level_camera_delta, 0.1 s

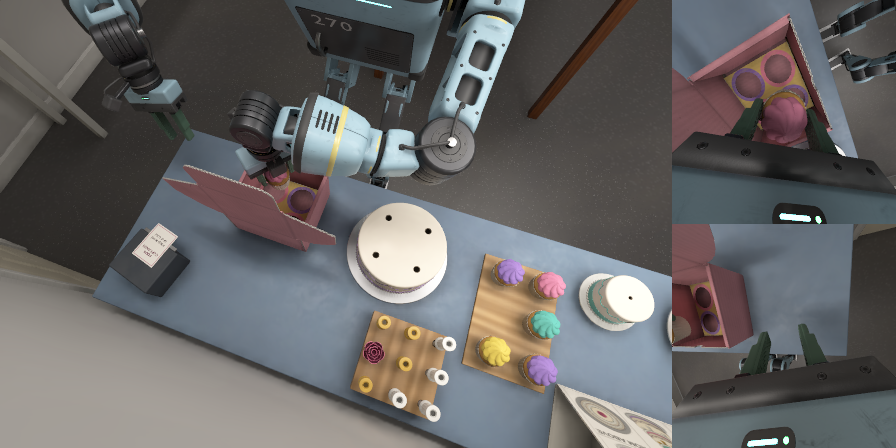R -379 647 458, 14 94 -31, -95 22 22, 40. L -148 658 357, -3 100 7, 87 -1 50, 57. Base. Camera 819, -2 94 34, 100 2 0

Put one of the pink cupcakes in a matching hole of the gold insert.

R500500500 L479502511500509500499 B500500500
